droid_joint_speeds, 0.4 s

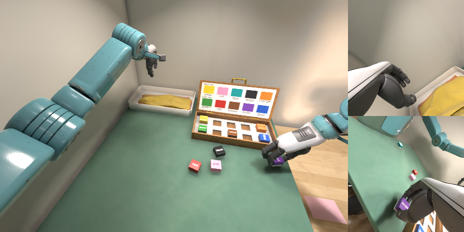R joints 89 74 -87 100 119 -64 -78, 461 -319 45, 14 0 -99, -4 100 0, 28, tips 15 25 125, 22 68 126, 4 69 126. L joints 88 2 -41 47 22 -61 25, 781 87 193, 33 -4 -94, -94 10 -33, 33, tips 15 -23 124, 21 -71 125, 4 -71 125. Torso joints 256. Base. Head 0 40. Camera 174 0 460, 76 0 -64, 0 -100 0

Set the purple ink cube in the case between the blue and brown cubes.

[0.20, -0.29, -0.02, -0.24, -0.09, 0.05, 0.39, 0.86, 0.000, 0.000, 0.000, 0.000, 0.000, 0.000, 0.000, 0.000, 0.000, 0.00, 0.00, 0.00, 0.00, 0.00, 0.00, 0.00, 0.66, 0.000, 0.000, 0.000, 0.000, 0.000, 0.000, 0.000, 0.000, 0.000, 0.000, 0.000, 0.000, 0.000, 0.00, 0.00]
